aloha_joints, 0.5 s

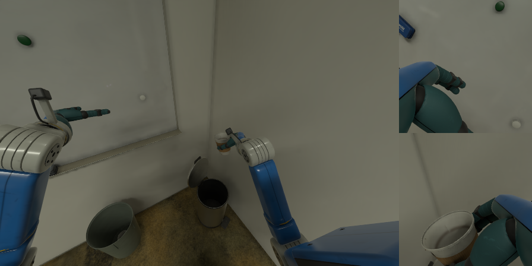R joints 16 17 0 134 3 -93 80, 568 -225 931, 59 46 -67, 62 -79 0, 55, tips 15 10 125, 21 80 126, 4 79 125. L joints 34 36 -1 137 9 -95 120, 583 235 1128, 86 -46 -20, -45 -89 9, 96, tips 15 12 123, 21 -106 124, 4 -106 125. Torso joints 506. Base. Head -12 35. Camera 140 -20 1313, 80 -17 -58, -21 -98 0
[0.594, 0.636, -0.010, 2.395, 0.153, -1.665, 2.103, 1.00, 0.015, 0.012, 0.123, 0.021, -0.106, 0.124, 0.004, -0.106, 0.125, 0.281, 0.298, 0.005, 2.339, 0.055, -1.619, 1.392, 0.57, 0.015, 0.010, 0.125, 0.021, 0.080, 0.126, 0.004, 0.079, 0.125, 0.506, 0.000, 0.000, 0.000, -0.208, 0.612]

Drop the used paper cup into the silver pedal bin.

[0.595, 0.636, -0.011, 2.396, 0.152, -1.666, 2.103, 1.00, 0.015, 0.012, 0.123, 0.021, -0.106, 0.124, 0.004, -0.106, 0.125, 0.280, 0.298, 0.006, 2.340, 0.055, -1.619, 1.392, 0.41, 0.015, 0.018, 0.124, 0.021, 0.074, 0.125, 0.004, 0.076, 0.125, 0.506, 0.017, -0.011, 0.032, -0.208, 0.611]
